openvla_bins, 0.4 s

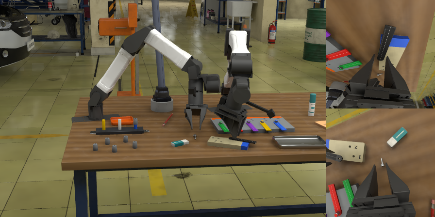R 121 68 1631, -3 96 -27, -100 -2 3, 27. L 262 91 1576, -23 89 39, -46 25 -85, 31. Camera 574, 1 -96 -29

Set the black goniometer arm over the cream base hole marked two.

128 128 128 128 128 128 90 128 133 129 129 128 128 104
